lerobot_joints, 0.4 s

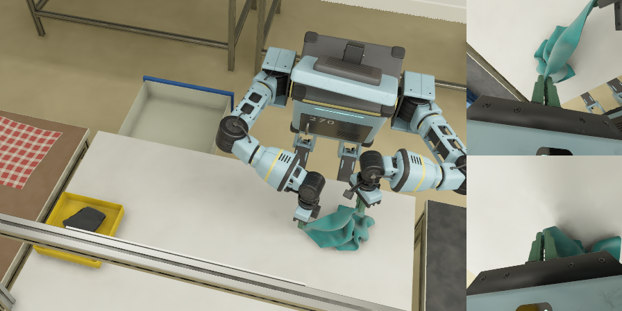R joints 122 19 -102 97 -91 80 0, 501 -48 926, 10 -2 -99, -97 21 -10, 4. L joints 121 33 -82 113 93 -101 28, 449 128 1026, 8 5 -100, -78 -61 -10, 4. Torso joints 419. Base. Camera 1412 -77 2446, -59 -14 -79, -25 97 1
{"right_j1.pos": 122.1, "right_j2.pos": 18.8, "right_j3.pos": -101.7, "right_j4.pos": 96.9, "right_j5.pos": -90.6, "right_j6.pos": 79.8, "right_j7.pos": 0.1, "right_grip.pos": 4, "left_j1.pos": 120.7, "left_j2.pos": 33.4, "left_j3.pos": -81.8, "left_j4.pos": 112.9, "left_j5.pos": 93.4, "left_j6.pos": -100.8, "left_j7.pos": 27.7, "left_grip.pos": 4, "t1.pos": 419.1, "forward.pos": 0.0, "left.pos": 0.0, "turn_left.pos": 0.0}

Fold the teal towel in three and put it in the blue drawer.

{"right_j1.pos": 128.8, "right_j2.pos": 24.7, "right_j3.pos": -98.4, "right_j4.pos": 102.9, "right_j5.pos": -88.6, "right_j6.pos": 84.1, "right_j7.pos": -5.5, "right_grip.pos": 0, "left_j1.pos": 123.6, "left_j2.pos": 32.7, "left_j3.pos": -82.6, "left_j4.pos": 110.9, "left_j5.pos": 90.9, "left_j6.pos": -100.2, "left_j7.pos": 9.2, "left_grip.pos": 0, "t1.pos": 420.1, "forward.pos": -0.1, "left.pos": 0.0, "turn_left.pos": 0.0}
